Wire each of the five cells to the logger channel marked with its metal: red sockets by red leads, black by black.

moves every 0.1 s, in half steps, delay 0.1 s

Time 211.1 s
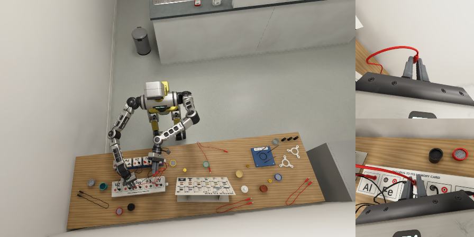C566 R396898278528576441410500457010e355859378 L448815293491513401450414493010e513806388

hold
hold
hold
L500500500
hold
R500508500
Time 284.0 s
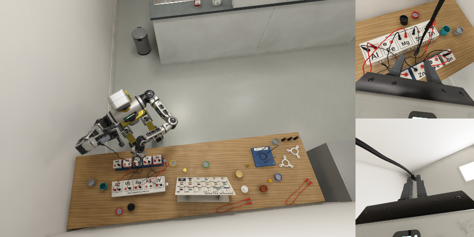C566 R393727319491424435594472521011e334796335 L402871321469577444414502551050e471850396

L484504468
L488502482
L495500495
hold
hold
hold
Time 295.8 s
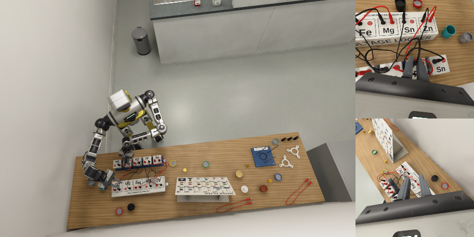C566 R391828278557578473458500409023e323841320 L377890326484579440403500525010e452855387

L502524501502500499500
L501528502
L501524502
L501518502502500501500
L500514500
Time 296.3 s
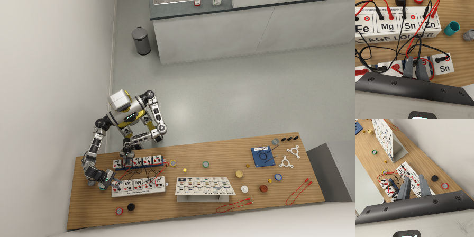C566 R391828278557578473458500409023e323842320 L378896326485579441403500525010e452858387

L501514498
L500514500
L500508500
hold
hold
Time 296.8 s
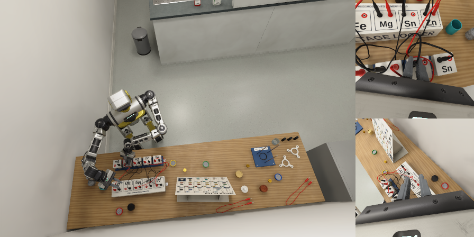C566 R391828278557578473458500409023e323842320 L378899326485579441403500525010e452859387

hold
L499506502
L499510502
L501518502
L501526502
L501528502
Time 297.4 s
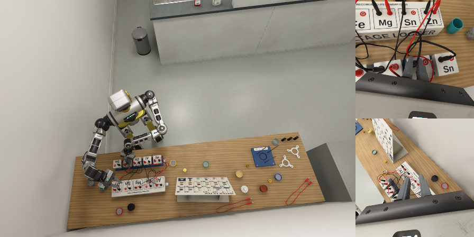C566 R391828278557577473458500409023e323842320 L378901326485579441403500525010e452861388

L501530504
L501526504
hold
hold
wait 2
L501514502e499494498
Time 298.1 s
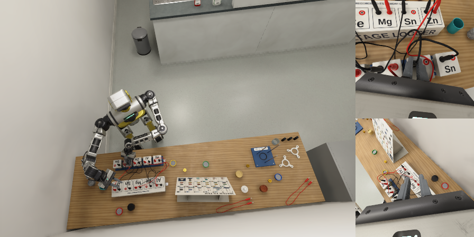C566 R391828278557577473458500409023e323842320 L378902326484578440403500525010e452862388

L502502501504500499512
L502500501
hold
hold
L499494502
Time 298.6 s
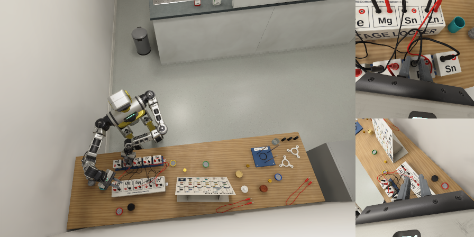C566 R391828278557578473458500409023e323842320 L378902326485579441403500525022e452860388

L503476513
L506456524
L506434529
R500500500 L507416527
L512398524502498501500
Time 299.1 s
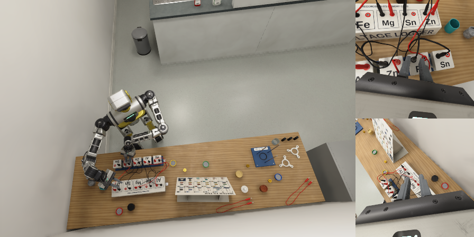C566 R391828278557577473458500409023e323842320 L379891331485579441403500525022e455854388

L524386525502496499500e516434501
L551396531501490498500
L583414536500482500500
L612440538500474500500
L628460538500470500500
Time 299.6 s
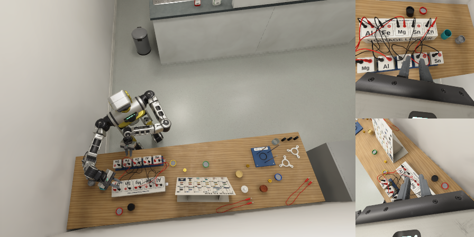C566 R391828278557578474458500409023e324842320 L393865339490580440401500516022e466842393

L637470539500468500500
L638474541500468500500
L638476541500466500500
L638476541502466501500e571492587
L638476541502468499500e566476598
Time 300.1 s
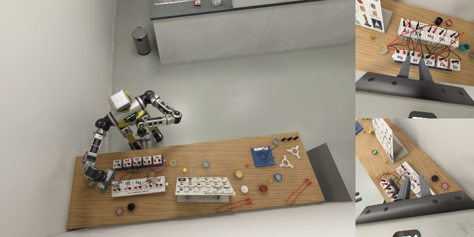C566 R391828278557577473458500409023e324842320 L428857350508579439401500487022e487840412

L638474541501468498500e557470606
L638474541501468498500
L638472541500468500500
L636472543502468501500
L630474541500468500500
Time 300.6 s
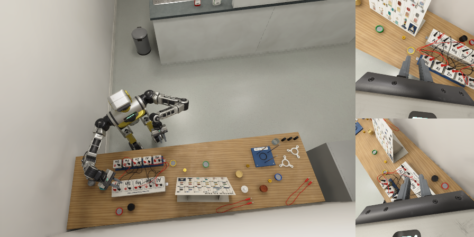C566 R391828278557577473458500409023e323842320 L465849360524579444409500459022e499837438

L609478535500474500500
L582484527501480498500
L544490514
L515496504
hold
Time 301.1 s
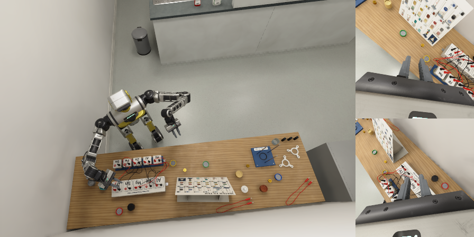C566 R391828278557577473458500409023e323842320 L486845367534580450417500444022e500838448

hold
hold
B500500505
B500500513
B500500522
R502500501 B500500530
